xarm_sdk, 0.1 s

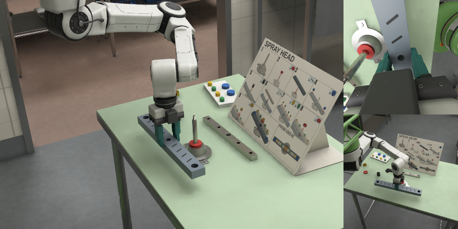R 531 -212 78, 0 0 -100, -100 -3 0, 44. Base. Camera -1 -1540 935, 34 81 -47, 91 -41 -6
arm.set_servo_cartesian([530.8, -212.3, 77.9, 179.9, 0.1, -88.1])
arm.set_gripper_position(397)
base.move(0.0, 0.0, 0.0)

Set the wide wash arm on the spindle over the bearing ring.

arm.set_servo_cartesian([545.6, -215.2, 125.8, 179.9, 0.1, -88.8])
arm.set_gripper_position(288)
base.move(0.1, 0.0, 0.0)
